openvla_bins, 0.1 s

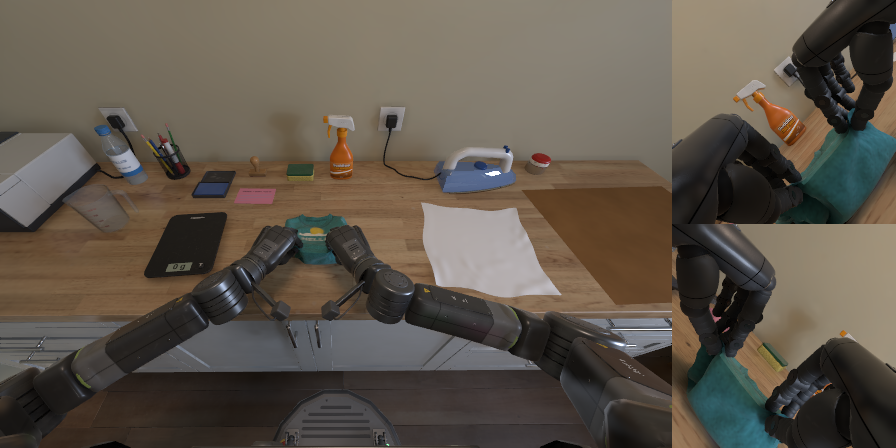R -7 56 618, -21 11 97, -43 -90 1, 1, tips 15 34 125, 23 49 125, 4 52 126, -13 47 122, -27 49 109. L -99 56 618, 21 10 97, -42 91 -1, 0, tips 17 -39 125, 22 -53 127, 4 -50 125, -12 -47 122, -28 -49 110. Base. Head 0 48. Camera 1481, 0 -67 -74

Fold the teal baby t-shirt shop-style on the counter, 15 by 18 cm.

128 135 128 128 128 128 0 128 128 128 128 128 128 128 128 128 128 128 128 128 128 128 128 135 127 128 128 128 0 128 128 128 128 128 128 128 128 128 128 128 128 128 128 128 128 128 128 128 128
